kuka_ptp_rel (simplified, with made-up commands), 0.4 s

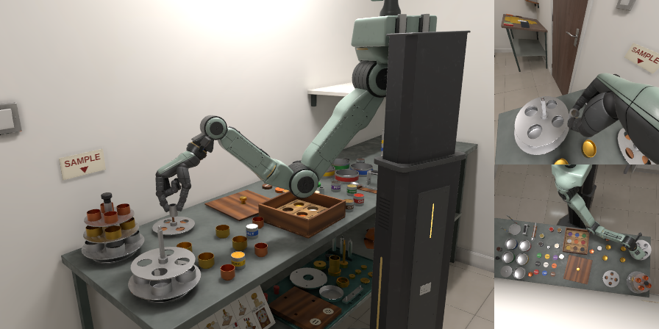R joints -78 34 99 7 -91 26, 155 681 209, -33 17 -93, 47 88 -1, 7, tips 19 37 148, 21 72 150, 8 54 76, -14 51 68. Torso joints 634. Camera -949 967 657, 86 -42 -28, -44 -89 -4

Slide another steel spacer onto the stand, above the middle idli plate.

PTP_REL {A1 -6.79, A2 6.37, A3 -8.56, A4 -4.53, A5 2.59, A6 4.91}
GRIP(0.0)
SET_thumb({thumb_x 1.7, thumb_y -0.5, thumb_z -0.5})
